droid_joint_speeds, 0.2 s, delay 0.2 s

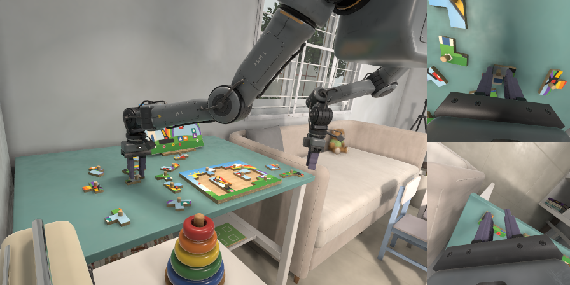R joints 47 35 -91 108 -73 -41 103, 290 -136 72, 0 0 -100, -81 59 0, 28. L joints 23 15 30 53 -2 -80 -21, 488 535 34, 0 0 -100, -18 98 0, 28. Torso joints 518. Base. Camera -358 683 408, 85 -46 -27, -45 -89 8

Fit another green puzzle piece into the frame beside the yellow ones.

[0.00, 0.00, 0.00, 0.00, 0.00, 0.00, 0.00, 0.71, 0.00, 0.00, 0.00, -0.02, 0.00, 0.02, 0.00, 1.00, 0.000, 0.000, 0.000, 0.00]
